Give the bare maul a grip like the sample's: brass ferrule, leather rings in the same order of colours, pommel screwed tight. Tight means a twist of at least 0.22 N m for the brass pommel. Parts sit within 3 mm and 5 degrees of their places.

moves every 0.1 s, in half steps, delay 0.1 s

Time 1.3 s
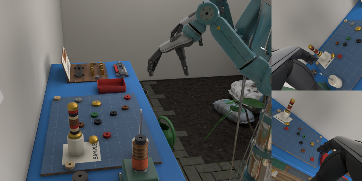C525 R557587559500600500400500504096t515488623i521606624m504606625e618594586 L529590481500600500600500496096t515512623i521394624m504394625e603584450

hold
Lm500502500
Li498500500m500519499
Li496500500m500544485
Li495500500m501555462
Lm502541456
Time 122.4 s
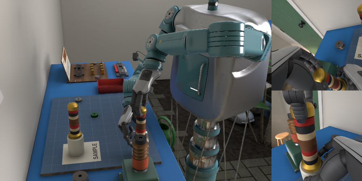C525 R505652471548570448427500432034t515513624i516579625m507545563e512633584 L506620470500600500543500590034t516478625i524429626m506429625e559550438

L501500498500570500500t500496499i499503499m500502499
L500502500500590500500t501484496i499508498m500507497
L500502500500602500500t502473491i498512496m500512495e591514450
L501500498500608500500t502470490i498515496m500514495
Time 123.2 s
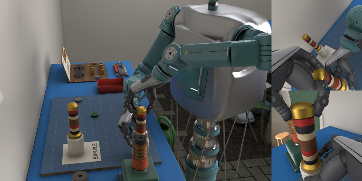C525 R505652471548570448427500432034t515513624i516579625m507545563e512633584 L507620470500600500598500481028t516474624i524432625m505432625e588553424

L497500497500574500500
L499500497500574500500e494536493
L498500499500576500500
L498500499500582500500
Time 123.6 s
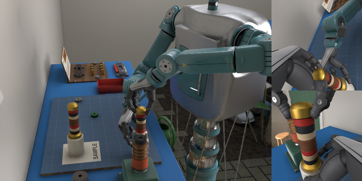C525 R505652471548570448427500432034t515513624i516579625m507545563e512633584 L506620470500600500580500440028t516474624i524432625m505432625e588556424

L498500499500592500500
L498500499500600500500e431526518
L498500499500606500500
Rt501532492 L497500501500610500500
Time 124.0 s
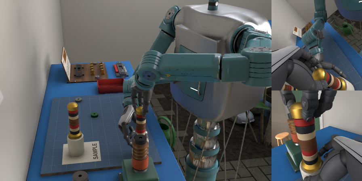C525 R505653471548570448427500432034t515514624i516579625m507545563e512634583 L506620470500600500517500401028t516474624i524432625m505432625e574564426

L499500502500610500500e405508549
L499500502498610499500
L499500502498610499500t500471490m501514495
L499500502498594499500e434500552
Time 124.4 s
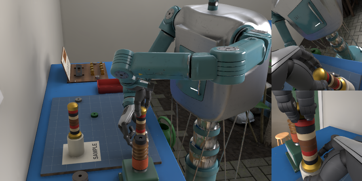C525 R505653471548570448427500432034t515514624i516579625m507545563e512633583 L506620470500600501451500413028t517474624i524432625m505432625e561566434

L500500500498572499500
L500500500498542499500
L500500500498518499500
hold
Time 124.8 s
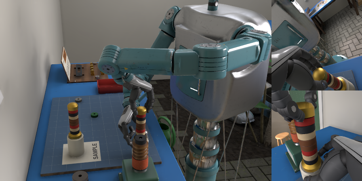C525 R505653471548570448427500432034t515513624i516579625m507545563e512633584 L506620470500600501419501442028t516474624i525432625m506432625e551566442

hold
L500500500498498499500t500482495i498509498m500509497
L500500500498494499500t500497500i500502500m500502500
L498500499500488500500t500501500i500499500m500499500
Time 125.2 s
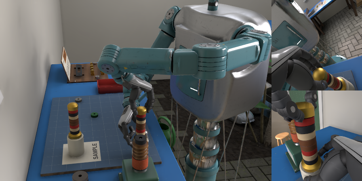C525 R505653471548570448427500432034t515514624i516579625m507545563e512633584 L506620470500600500420500440029t516476624i525431625m506431625e551566442

L498500499500478500500t500501500i500498500m500499500
L500500500500458500500t500501500i500498500m500498500e525496478
L500500500500436500500t500502500i500498500m500498500
L501500498500414500500t500506500i500495500m500495500
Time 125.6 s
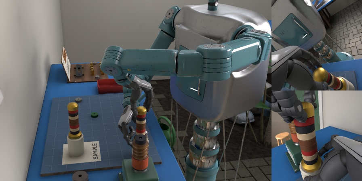C525 R505653471548570448427500432034t515514624i516579625m507545563e512633584 L506620470500600500435500424034t515478625i525429625m506429626e553566440

L501502498500398500500t500506500i499495500e577494446
L501500498500392500500t500504500i499497500
L501498498502390501500t500501500
Rt502532492 L500500500502390501500t500499500m500499500e593480461
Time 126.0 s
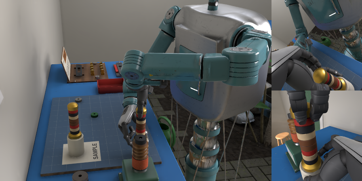C525 R505653471548570448427500432034t515514624i516579625m507545563e512633584 L506620470500600499501499400044t515483625i524424625m507425626e568565430

L500500500502392501500
L500500500502402501500
L500500500500414500500e546458494
L500500500500420500500
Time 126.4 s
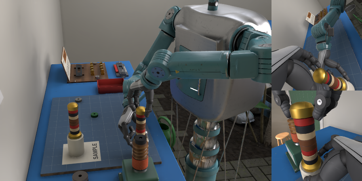C525 R505653471548570448427500432034t516514624i517579625m507545563e512633584 L506620470500600500568500426043t515482625i524424625m507424626e584561424

L501498503500424500500
L502502501502426501500e507484503
L498500499500424500500
L498500499500416500500
